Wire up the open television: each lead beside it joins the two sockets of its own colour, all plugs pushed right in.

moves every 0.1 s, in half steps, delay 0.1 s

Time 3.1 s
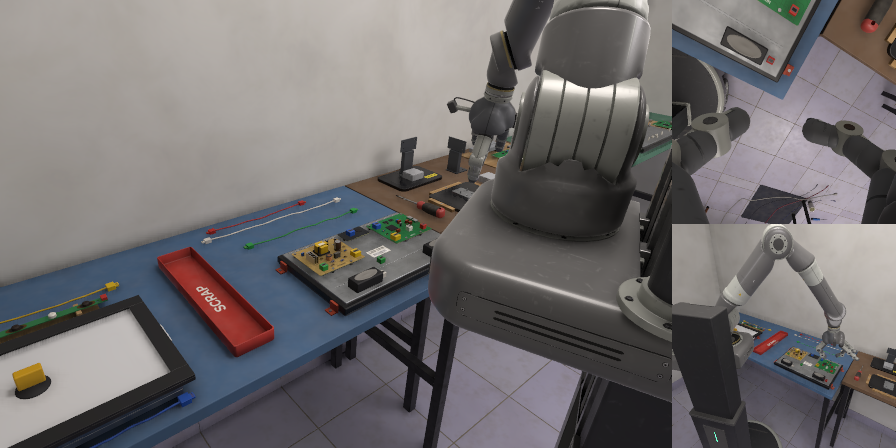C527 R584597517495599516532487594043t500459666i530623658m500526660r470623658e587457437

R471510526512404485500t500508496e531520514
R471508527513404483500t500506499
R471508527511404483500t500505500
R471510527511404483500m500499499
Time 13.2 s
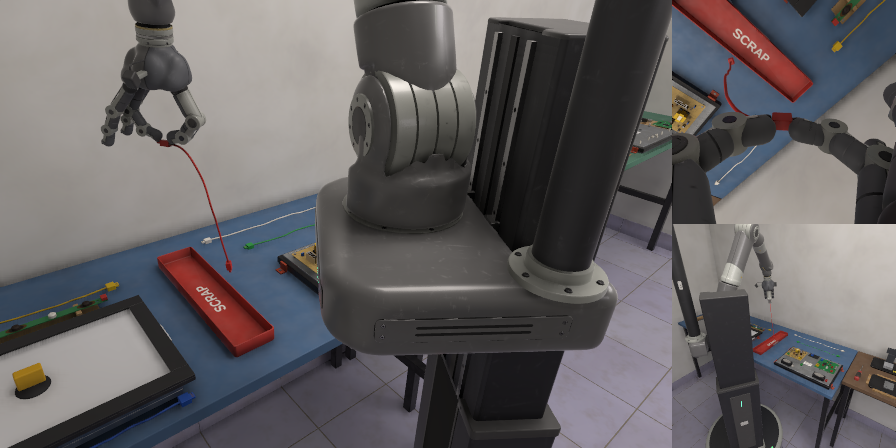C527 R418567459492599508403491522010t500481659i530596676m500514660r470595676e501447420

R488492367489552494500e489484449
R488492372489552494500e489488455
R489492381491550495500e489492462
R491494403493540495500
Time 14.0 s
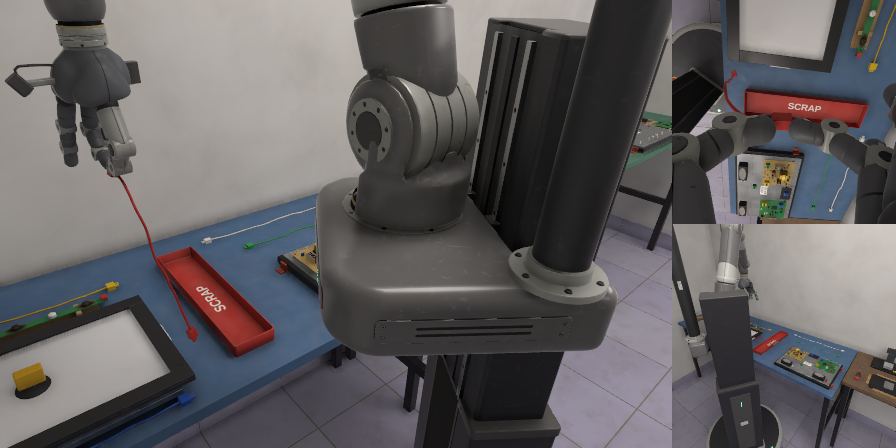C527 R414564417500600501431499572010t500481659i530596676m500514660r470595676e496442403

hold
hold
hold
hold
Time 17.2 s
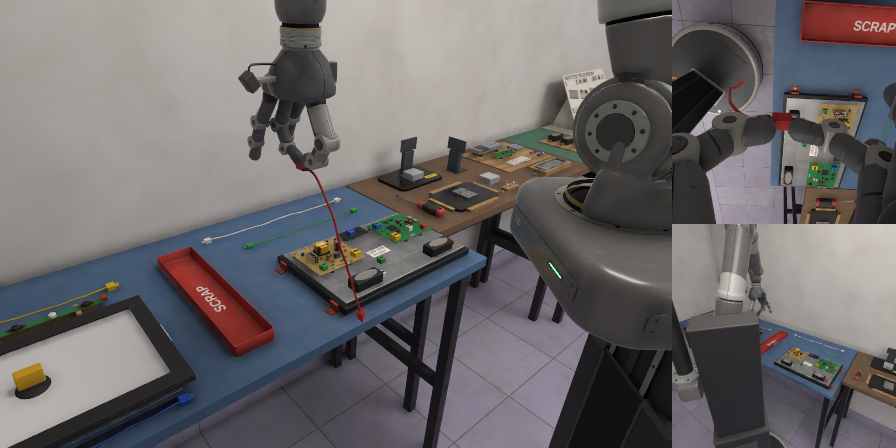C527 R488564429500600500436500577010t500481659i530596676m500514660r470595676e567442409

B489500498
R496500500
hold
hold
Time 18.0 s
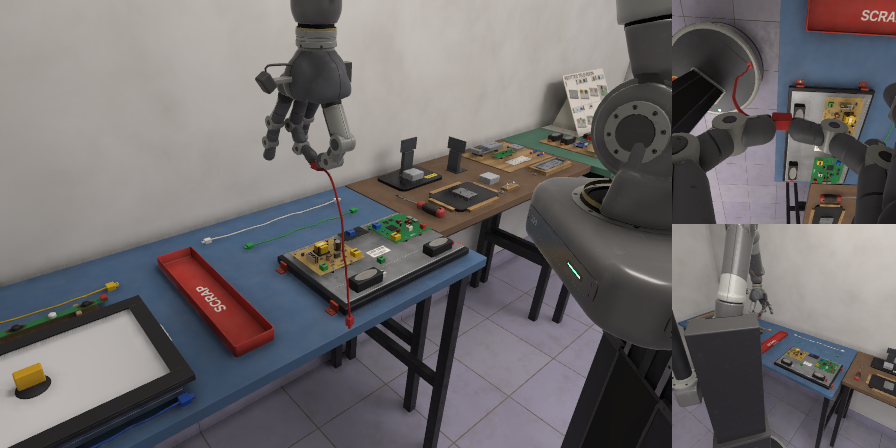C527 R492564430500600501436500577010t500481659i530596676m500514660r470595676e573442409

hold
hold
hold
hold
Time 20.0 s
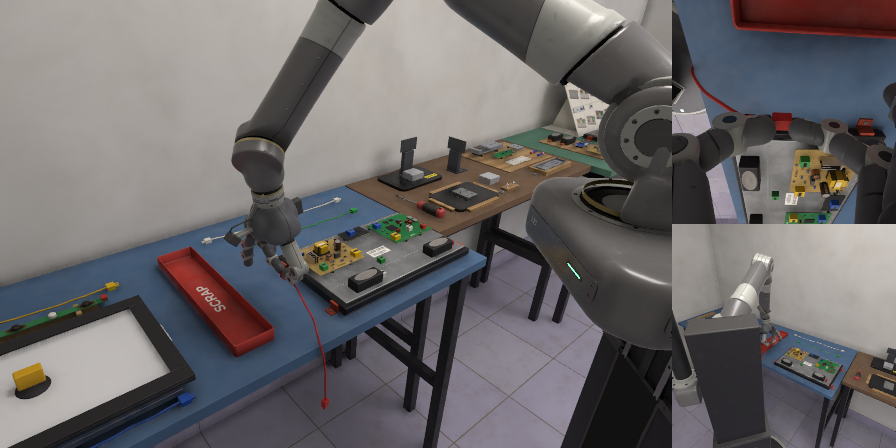C527 R473634452512598513436498577010t500481659i530596676m500514660r470595676e526485433

R452578555511500493500
R453576551510498495500
R464564540507498498500
R477548528
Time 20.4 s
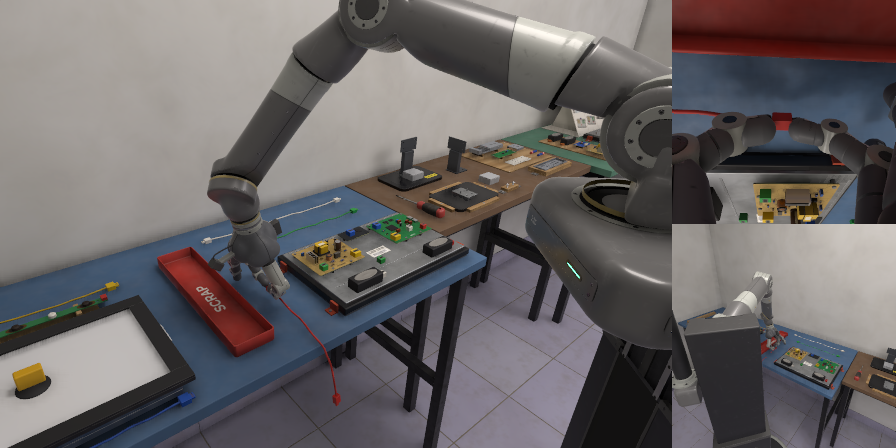C527 R464652464517597519435497576010t500481659i530596676m500514660r470595676e515508434

R488524515
hold
R499512504
R499510504498500495500
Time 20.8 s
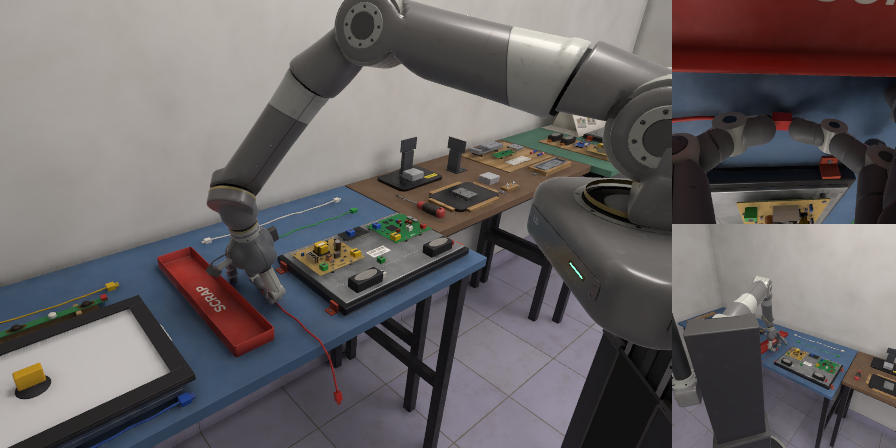C527 R461655466514597522435492576010t500481659i530596675m500514660r470595676e513514433

hold
hold
hold
hold
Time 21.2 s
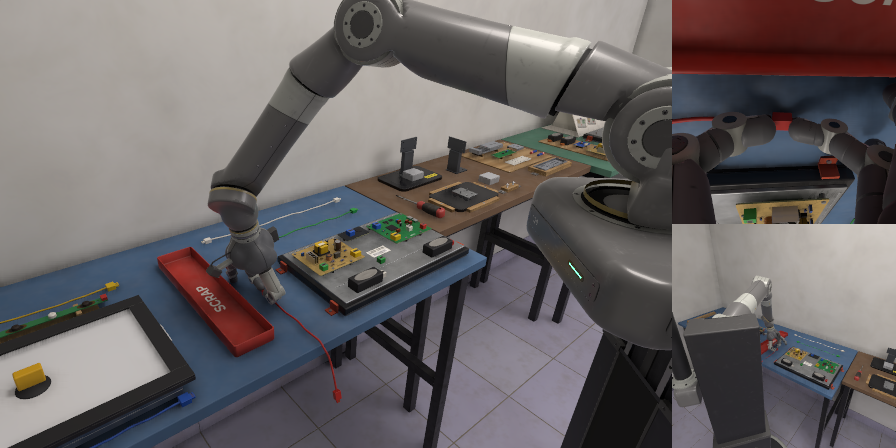C527 R461656466513597522435491576010t500481659i530595676m500514660r470595676e513514433

hold
R499514502493500489500t500505497i500499500m500492496
R499518504492500486500t500502499i500499500m500497499
R499518504492500486500t500499500i500499500m500501500
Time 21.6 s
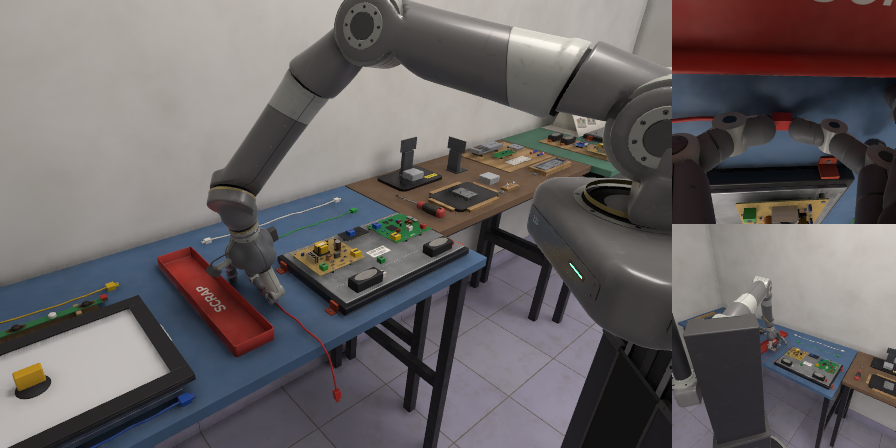C527 R461655466514597522435492576010t500481659i530596675m500514661r470595676e513514433

R499516504t500497500i500499501m500502500
R499510502t500496500m500504500
R498504499t500495500m500505500
R497490497t500493500i500510495m500510500r500514492
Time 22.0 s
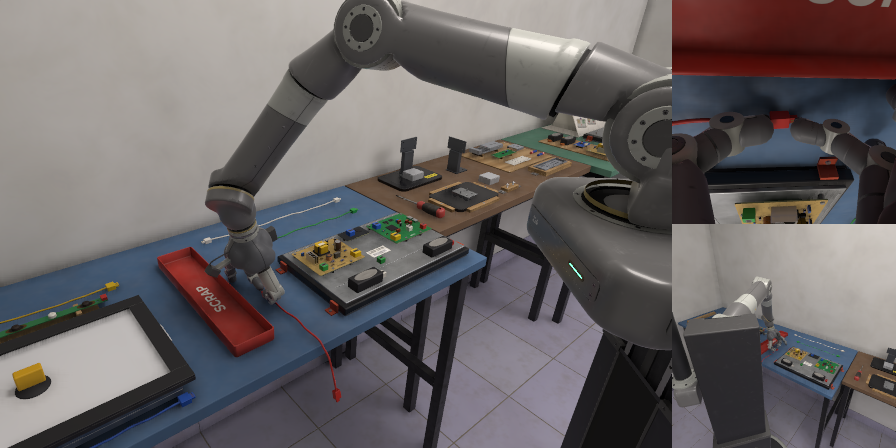C527 R461655467515597522435493576015t500478659i530597675m500517661r470595676e513515433

R494476493i500517491r500522487
R490462492t500497499i500519489m500506499r500523486
R491456490i500517488r500516489
R496470492i500512490r500510492
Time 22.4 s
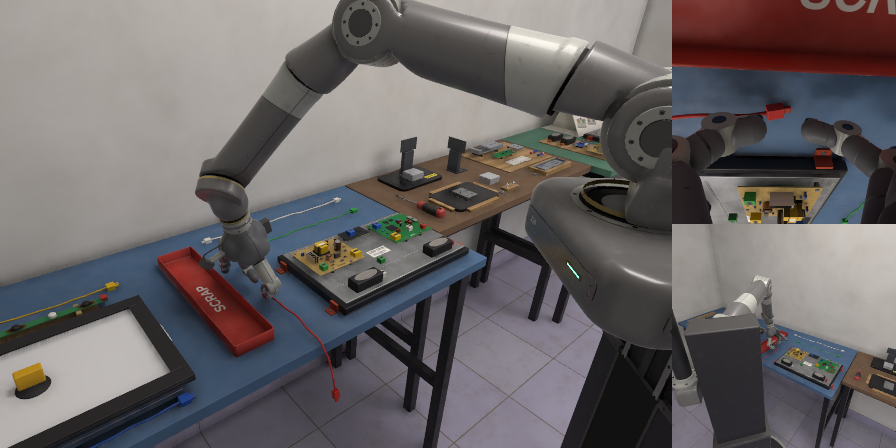C527 R459649465519596519435497576029t500473658i530614666m500525660r470617664e513513433

R499490497
Ri500505496r500504496
Rr500503497
Rr500503497
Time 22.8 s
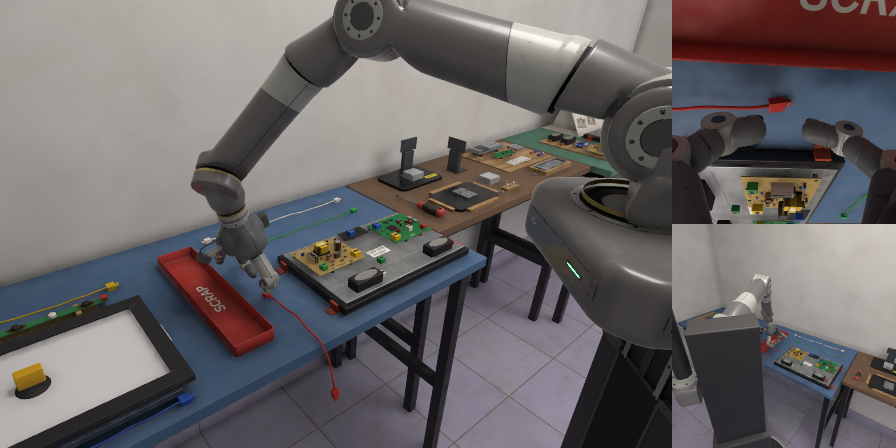C527 R459647465519596519435498576029t500473657i530624657m500525660r470622659e513511432

R500494500498498499500r500505496
R503468499494486498500e515474512
R507436494490468498500r500503497e528444517
R518408481486448497500e546412519
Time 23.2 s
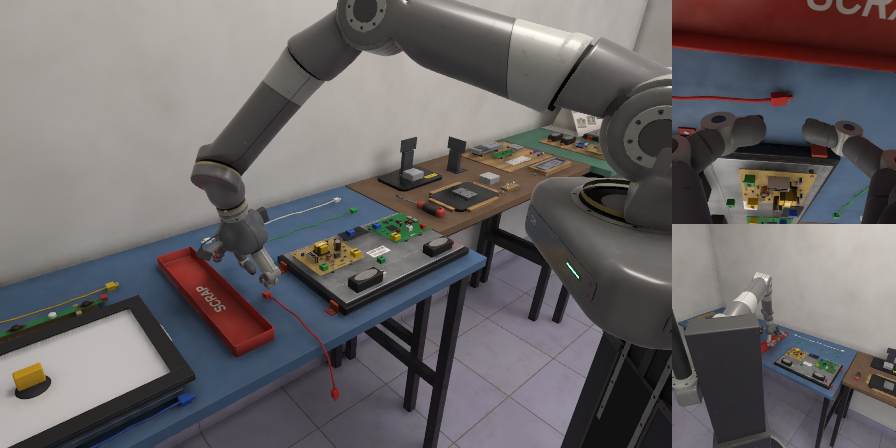C527 R459642464519597518429501571029t500473657i530625657m500525660r470625657e515509433

R532400465480432497500e559398520
R557432440480426497500e562406517
R578474416482426497500
R586500402482430497500
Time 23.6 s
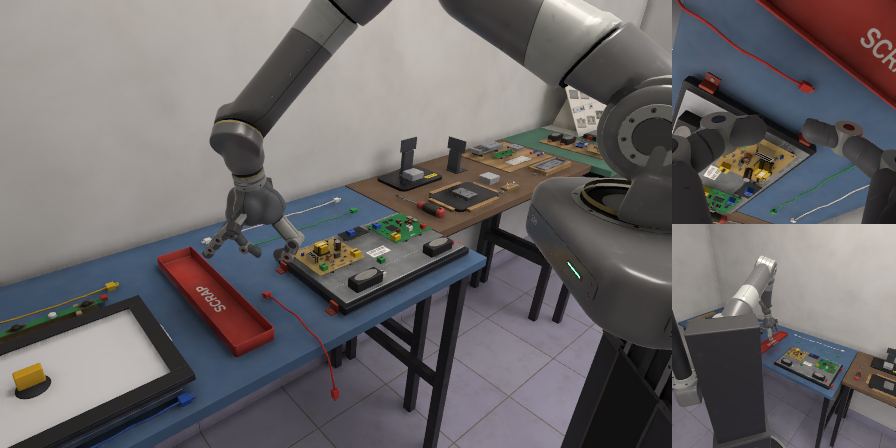C527 R468626454512598513404508525029t500473657i530625657m500526660r470625656e526488437

R586510400483434500500
R588516401485434501500
R590516401487434501500
R588524402490436505500e510476485
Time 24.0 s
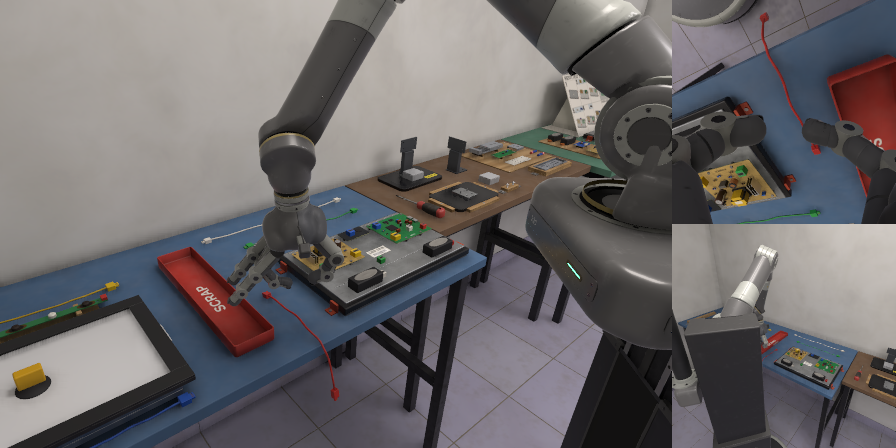C527 R487628432506600507404507472029t500473657i530625657m500526660r470625656e535477436

R579534410493440508500
R551532442496462505500
R523526472499484504500
R511524489500492504500
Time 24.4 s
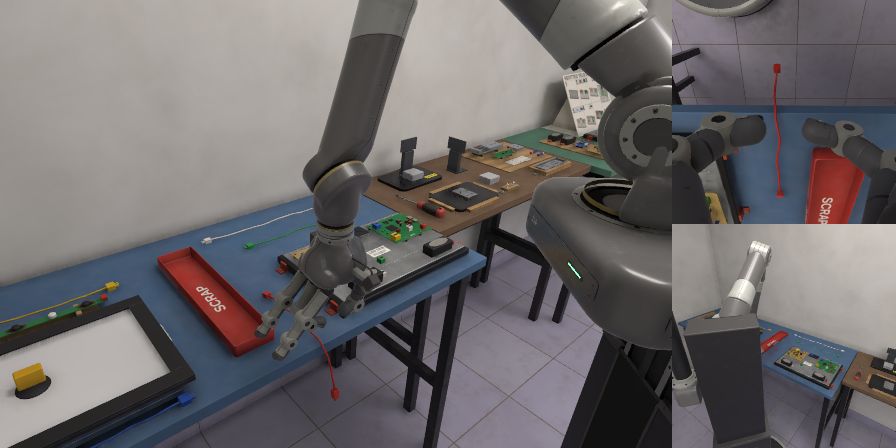C527 R501634415499600504420502440029t500473657i530625657m500526660r470625656e534472429

R512522492500492504500
R510520491502494505500e475508465
R511520489503494503500e477510470
R512522490501492503500
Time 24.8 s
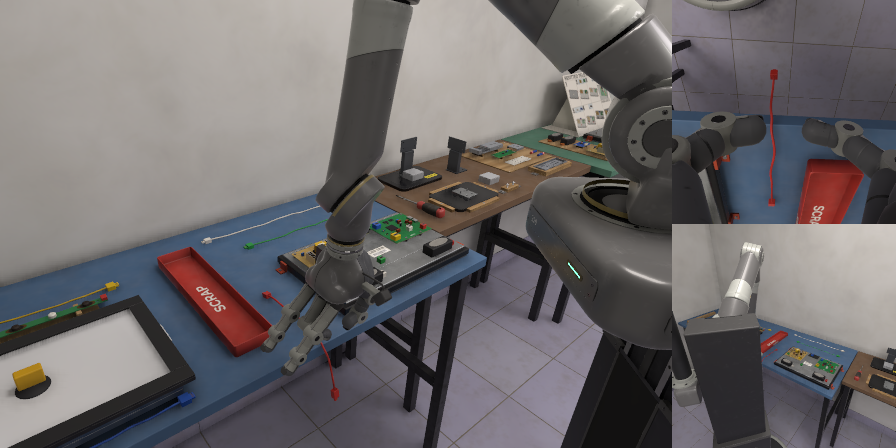C527 R503639413495600505424499435029t500473657i530625657m500526660r470625656e528473421

R510522491500492504500e489518507
R510522491502492505500e494526532
R510526491502492505500e502538558
R507546494505494510500e504570591
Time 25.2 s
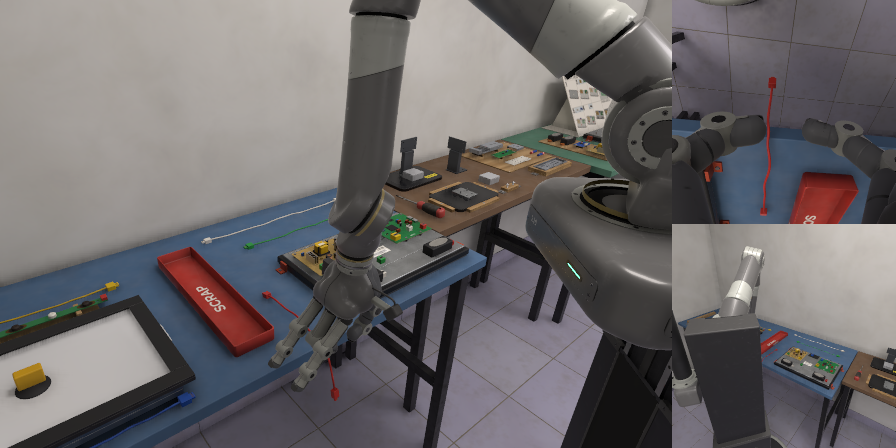C527 R505644411492600505428498430029t500473657i530625657m500526660r470625656e525478422

R501564498508496514500e498598597
R498570499507496515500e492606578
R498568499507498515500e492604561
R499562497507498515500e494598545
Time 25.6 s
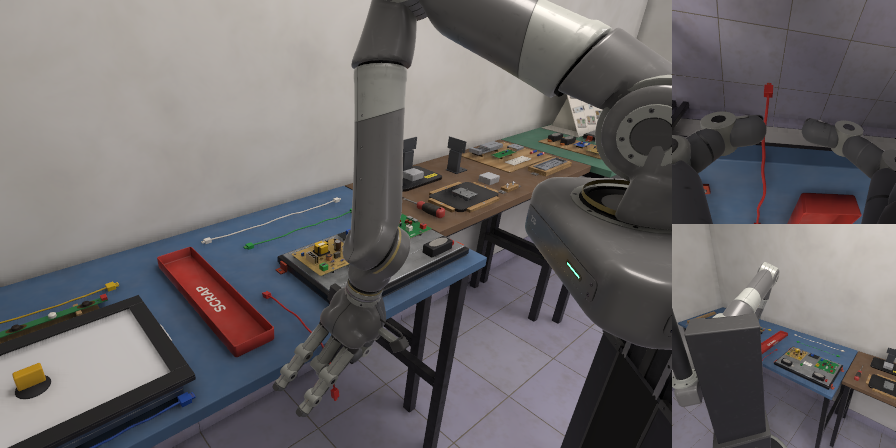C527 R506658411483598510431495428029t500473657i530625657m500526660r470625656e524496440

R499542502505500510500e495566524
R499518502502500505500
hold
hold
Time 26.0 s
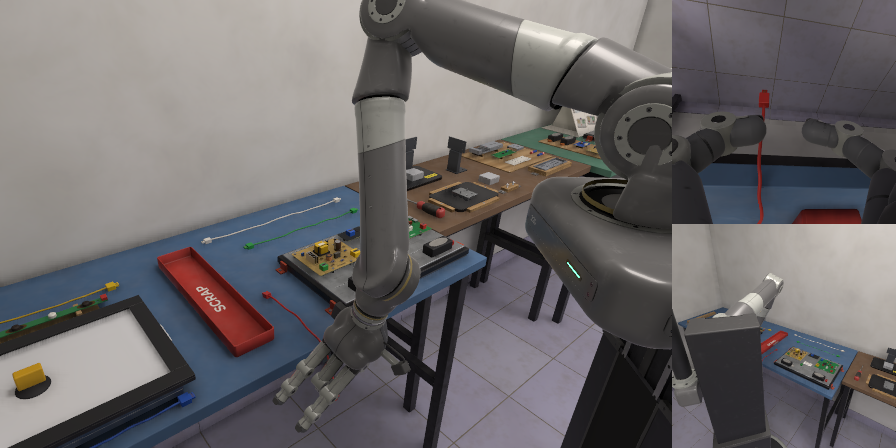C527 R505665410477596513431493428029t500473657i530625657m500526660r470625656e523510446

hold
R502500501
hold
R502500501
hold
R502500501
hold
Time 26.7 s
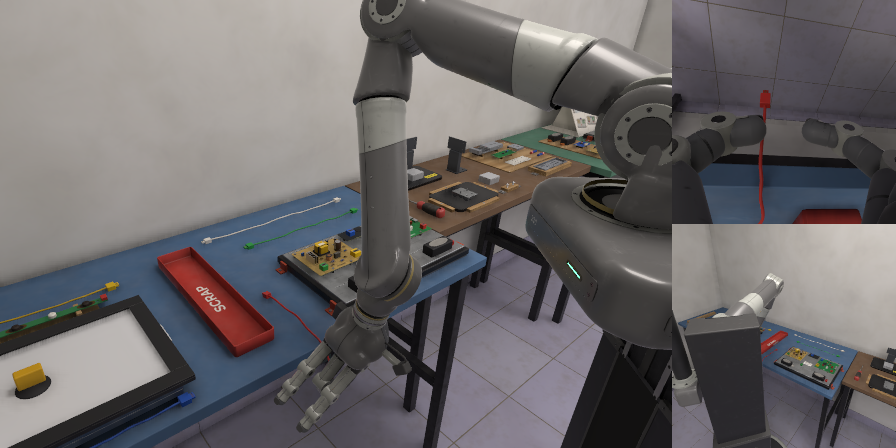C527 R505665411477596513431493428029t500473657i530625657m500526660r470625656e523510446

hold
R498518510495502496500
R499538519493504491500
R501546522489504489500
R497546520489504489500
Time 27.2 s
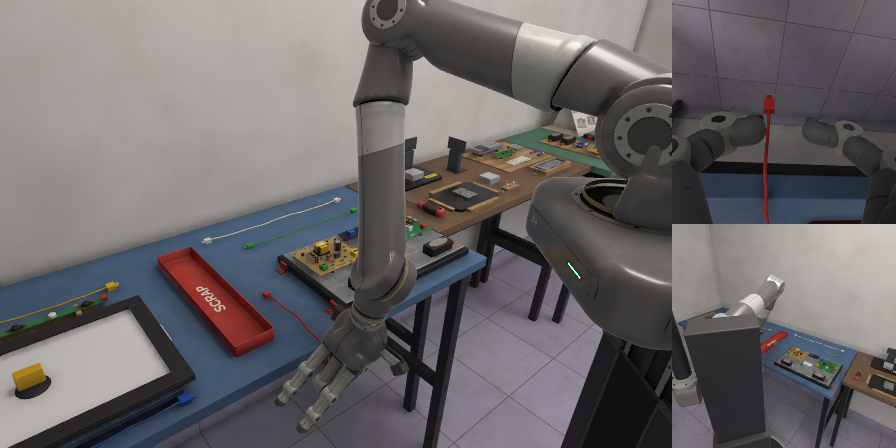C527 R506669413480598511430494429029t500473657i530625657m500526660r470625656e524513448

R495546524491504490500
R488544526493502491500
R483536523
R480526520498502499500
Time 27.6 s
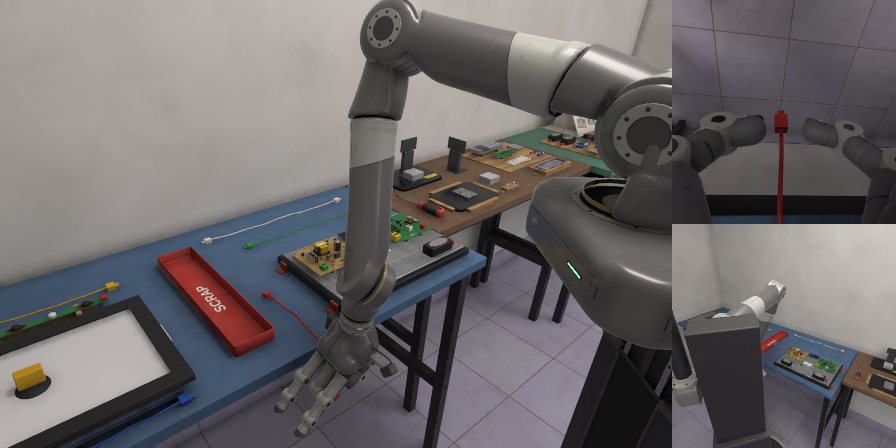C527 R505680418488599504428494431029t500473657i530625657m500526660r470625656e523519449

R489514513
R498504506500500500500
hold
hold
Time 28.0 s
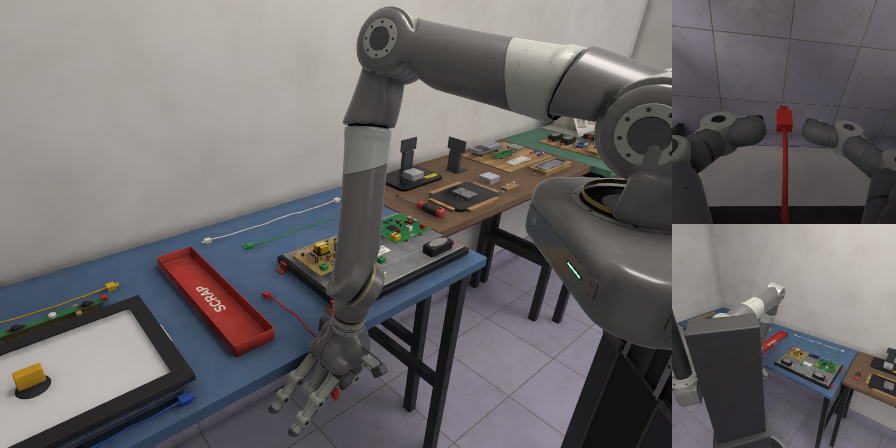C527 R502683421489599503427494431029t500473657i530625657m500526660r470625656e523521449

hold
hold
R498500499
hold
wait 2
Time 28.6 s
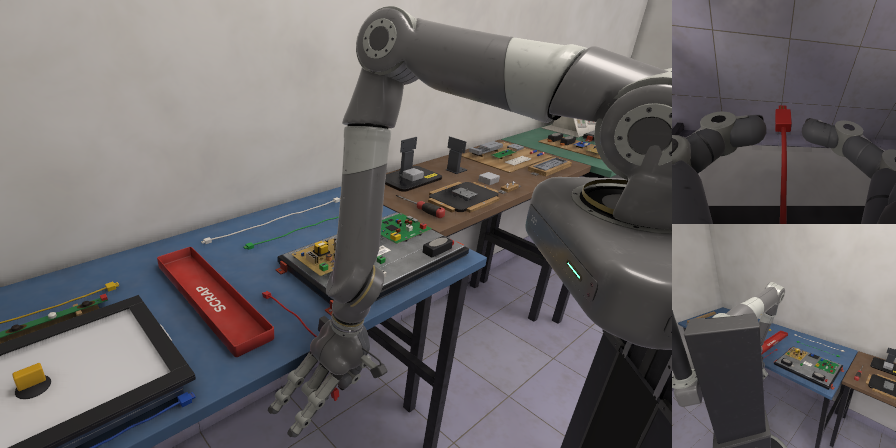C527 R502683421489599503427494431029t500473657i530625657m500526660r470625656e523521449

Rt500505500m500495500
hold
R501498498
Rt500503500m500495500
R500500500t500502500m500495500
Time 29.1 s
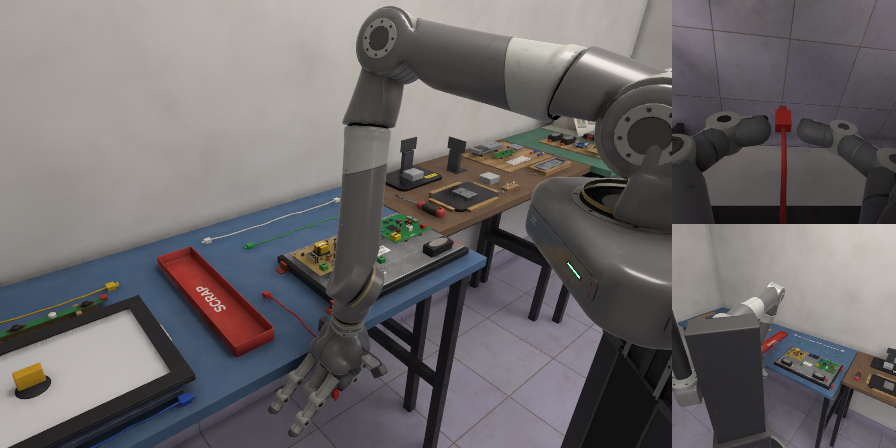C527 R502683420489599503427494431021t500477657i530625657m500521660r470625656e523521449

Rt500503500
Rt500503500m500495500
Rt500504500m500495500
Rt500504500
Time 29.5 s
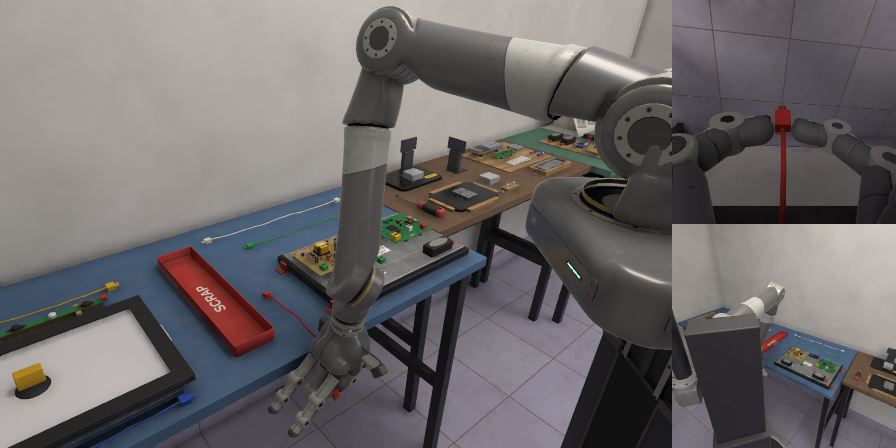C527 R502683420489599503427494431013t500480658i530625657m500516660r470625656e523521449

Rt500499500m500499500
Rt500507495i500496503m500487492r500496504
Rt500514490i500493506m500476483r500493506
Rt500520487i500493506m500470478r500493506
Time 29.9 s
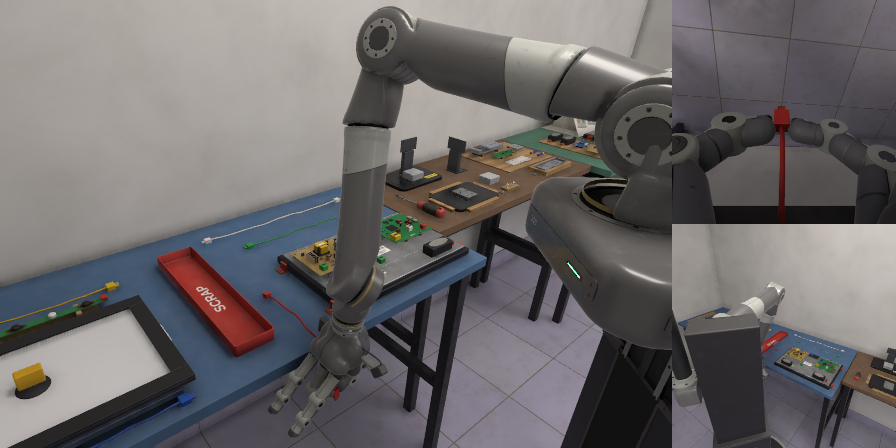C527 R502683420489599503427494431008t500481657i530623659m500513659r470624658e523521449

Ri500492506m500472480r500492506
Rt500520489i500492506m500471480r500492506
Rt500520488i500492506r500492506
Ri500492505m500470479r500492505
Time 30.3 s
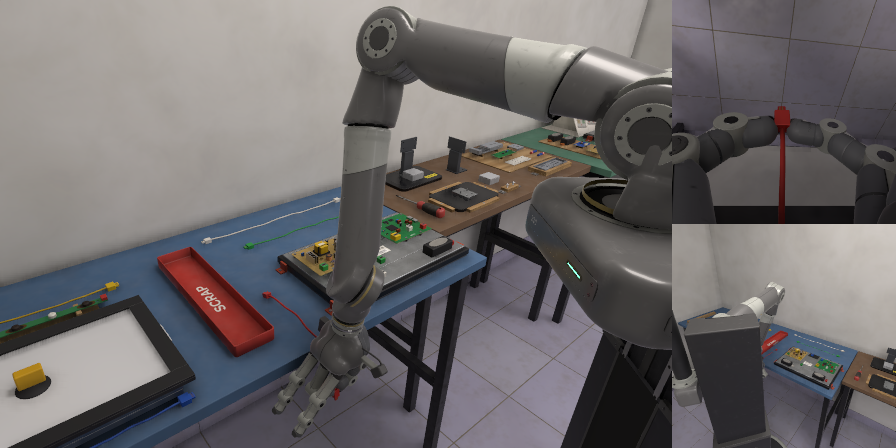C527 R502683420489599503427494431007t500483657i530613666m500513659r470614665e523521449

Ri500492505r500492505
Ri500508494r500509493
Ri500518486r500517487
Ri500518486r500517487
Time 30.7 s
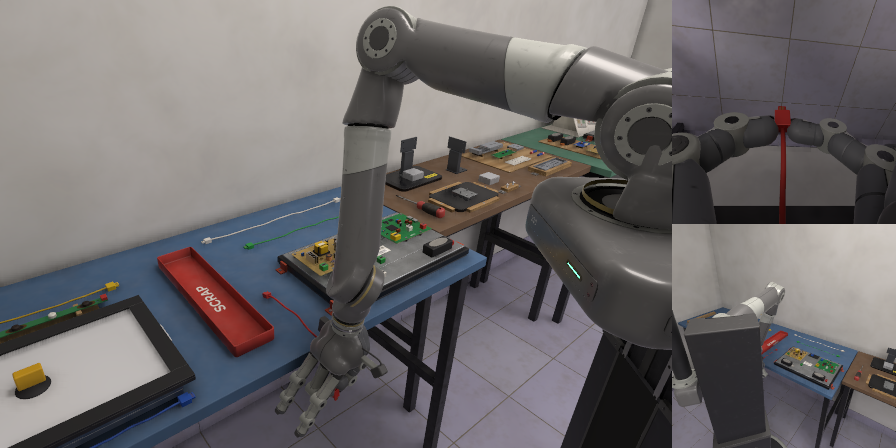C527 R502683420489599503427494431007t500483657i530611668m500513659r470612667e523521449

Rr500510491
Ri500505496
hold
hold
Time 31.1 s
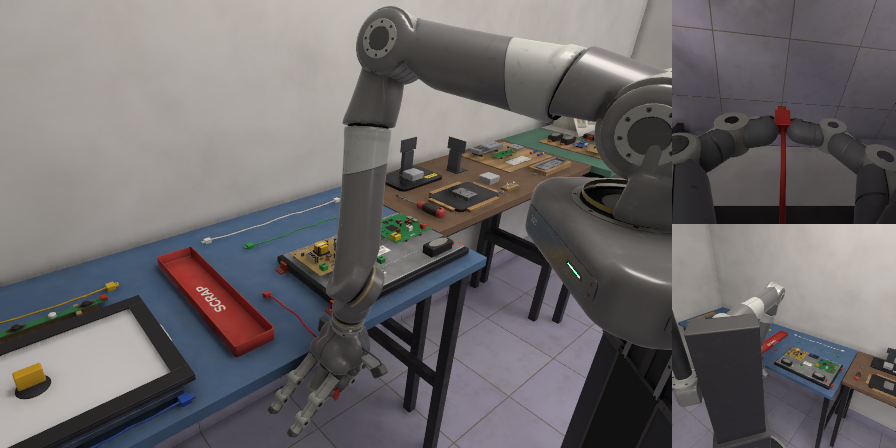C527 R502683420489599503427494431007t500483657i530626655m500513659r470625656e523521449

hold
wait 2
R504468495507498503500
R509432488514496503500e494436476
R509400486513494500500e491400454
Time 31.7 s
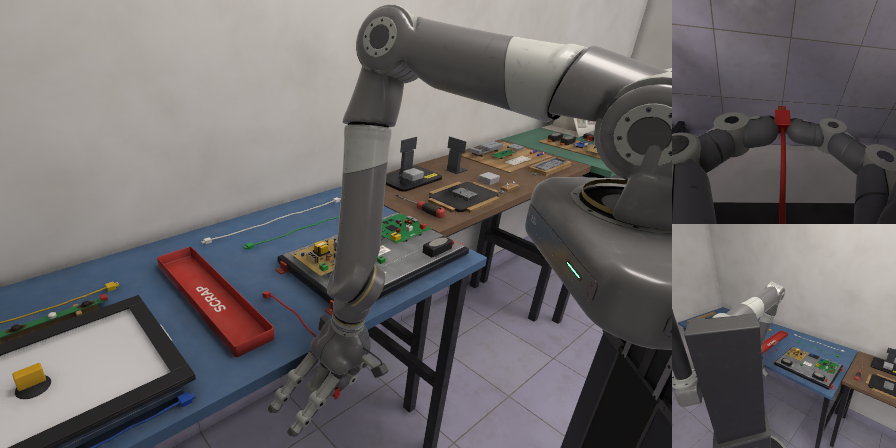C527 R502681420488599505428495431007t500483657i530626655m500513659r470626655e523519448

R509384488508494496500
R505398493502498494500
R503422499496500492500
R500434500493500491500e505414429
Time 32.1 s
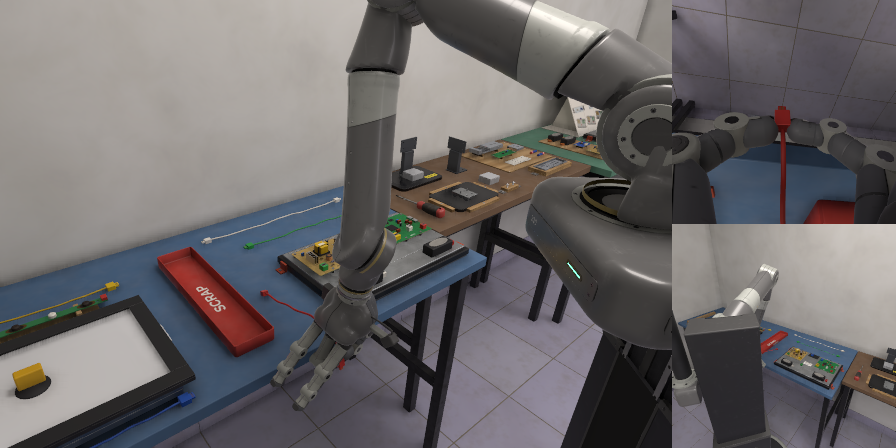C527 R504658418488599511430500428007t500483657i530626655m500513659r470626655e523496439

R501438498491500490500e498416403
R500448500495502492500e494434402
R493462502497506497500e499456429
R492470504496506499500e520476499
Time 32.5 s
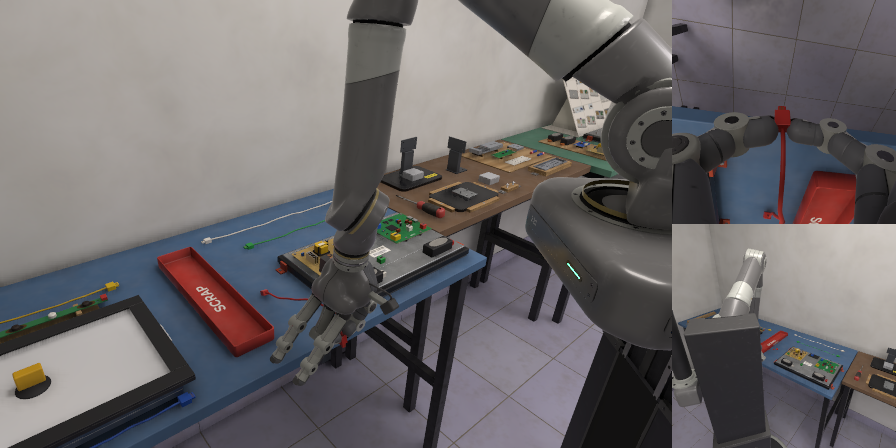C527 R504645418494600506430500429007t500483657i530626655m500513659r470626655e524479422

R498472506497506497500e539484551
R502470505498506495500e543488557
R499470502495504496500e539488544
R497470501495504496500e536486535
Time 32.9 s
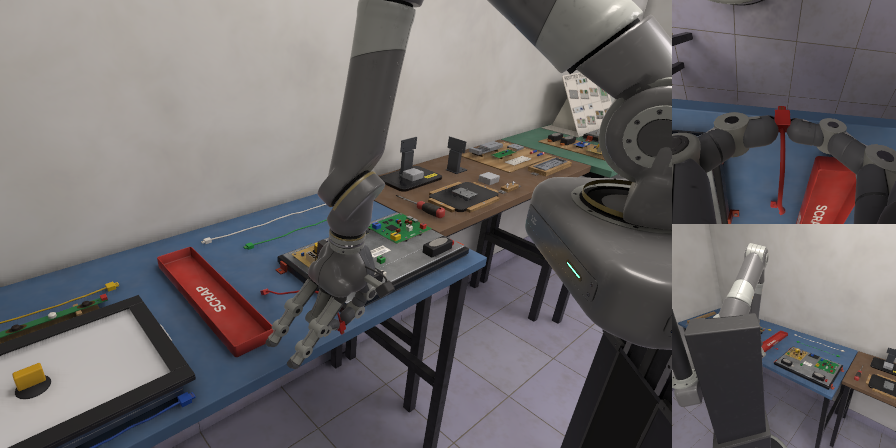C527 R503638419496600504426500432007t500483657i530626655m500513659r470626655e531474427

R499472504497506497500e533488532
R497464507497510497500
R489436519495524496500
R484408530494540493500
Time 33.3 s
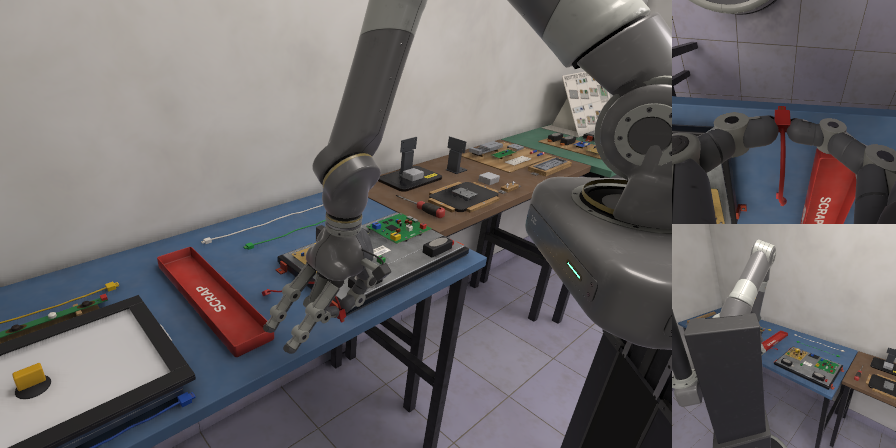C527 R503631420499600502423500436007t500483657i530626655m500513659r470626655e539470434

R481392540495558492500
R477384549495572492500
R486386561497582490500
R505394572498590489500e563460481
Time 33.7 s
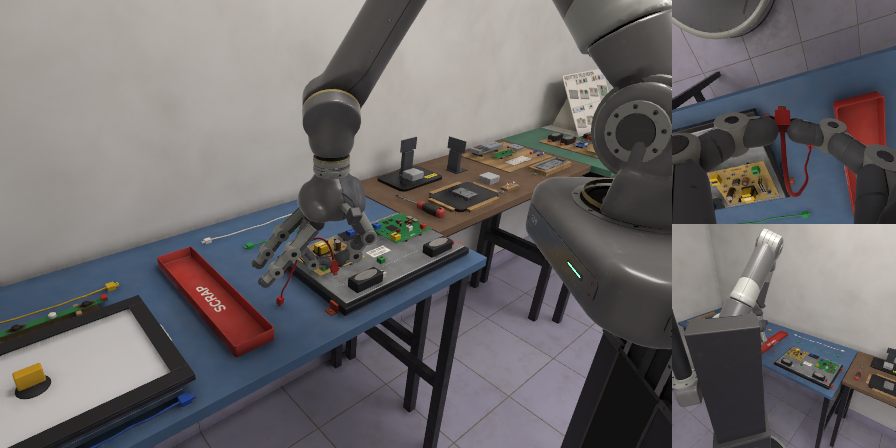C527 R499608428503600497404503472007t500483657i530626655m500513659r470626655e556460436

R537414578499594487500e558464481
R568438585501596485500e555468480
R590464585503590486500
R604484582503584486500
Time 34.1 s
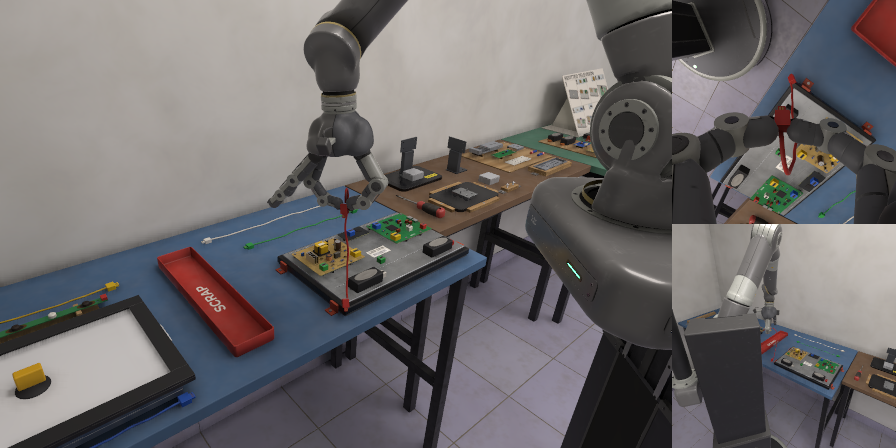C527 R507589445509599492409511541007t500483657i530626655m500513659r470626655e569452431

R609492579504578484500
R610494577506576485500
R611496575506576483500
R611494575506576483500
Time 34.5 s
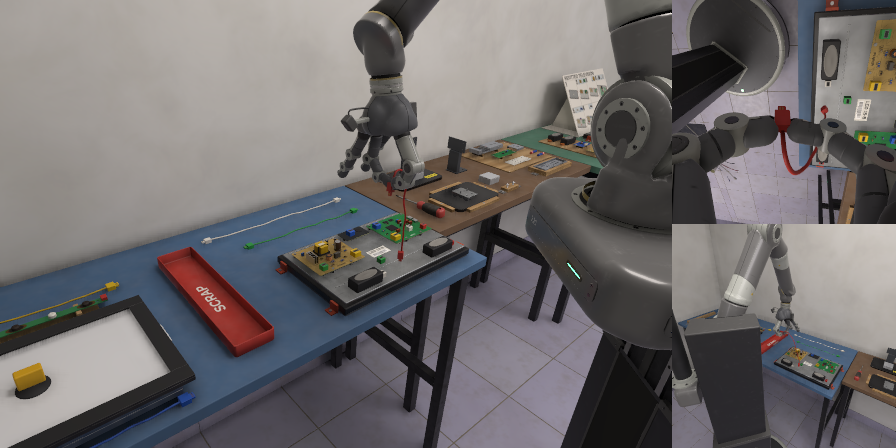C527 R530586462513598488452517586007t500483657i530626655m500513659r470626655e578448428

R610494577509574482500e525502514
R610496577509574482500
R610496577510574480500
R608496577511572481500
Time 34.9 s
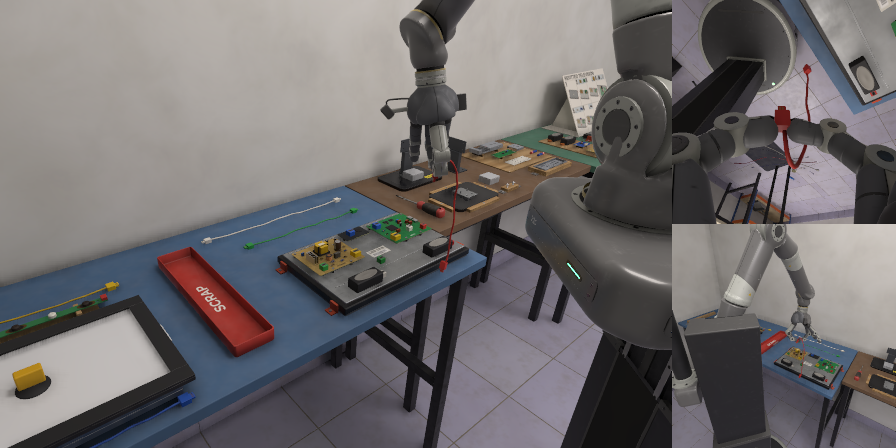C527 R555585478517597484510515598007t500483657i530626655m500513659r470626655e583448431

R608502577512572479500
R605512578512572479500
R587542575511562481500e504542563
R562578568510548485500e498560580
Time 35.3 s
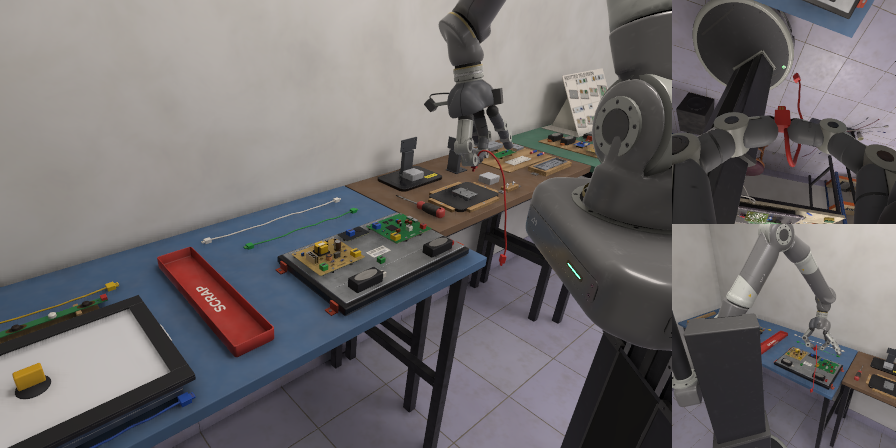C527 R579585494521596481563502578007t500483657i530626655m500513659r470626655e585452438

R527606555506530489500e486574584
R490620543504510495500e474580580
R463614548503500497500e468588575
R442598564
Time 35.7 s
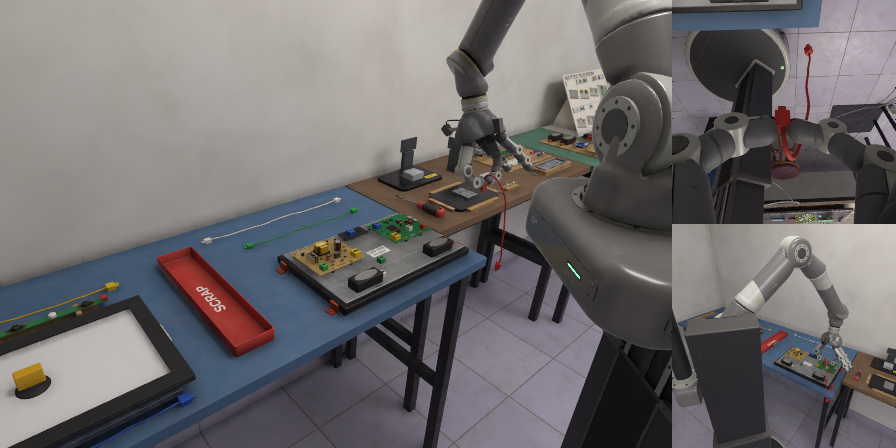C527 R587606507523595478581494559007t500483657i530626655m500513659r470626655e584468456

R428576580
R418554593
R419548591
R424552583
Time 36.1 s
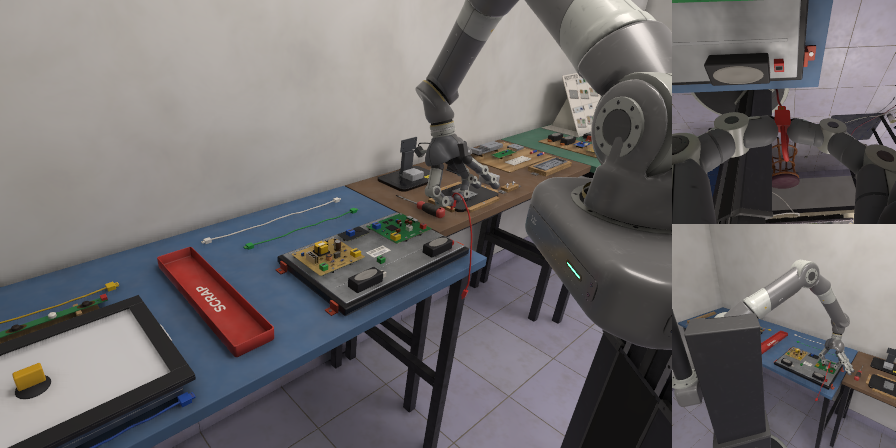C527 R573623524524595478581493559007t500483657i530626655m500513659r470626655e575490470

R446558559
R472562530
R489546507
R496520500
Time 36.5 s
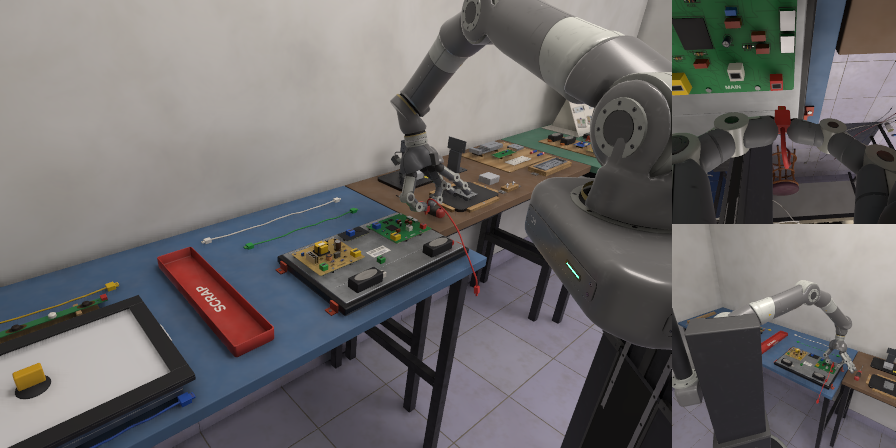C527 R563636537524595478580493559007t500483657i530626655m500513659r470626655e569511476

hold
hold
hold
hold
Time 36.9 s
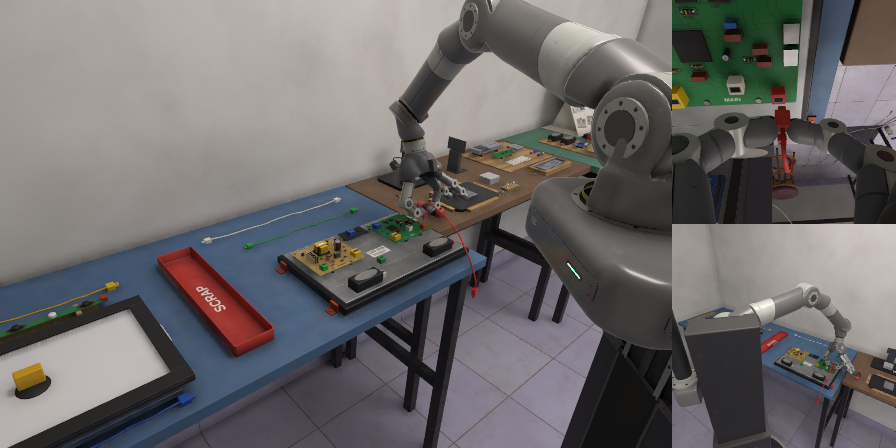C527 R562638537524595479580493559007t500483657i530626655m500513659r470626655e568513477

hold
R496506500499494502500e506504502
R491512501499488502500e505510504
R497514497
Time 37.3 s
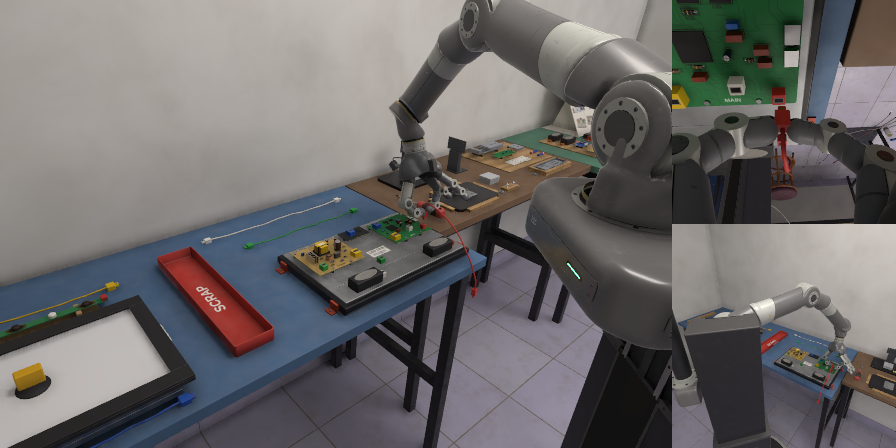C527 R562639537524595480579493561007t500483657i530626655m500513659r470626655e569513477

R502512494
R505510493
R507508494
R503506497
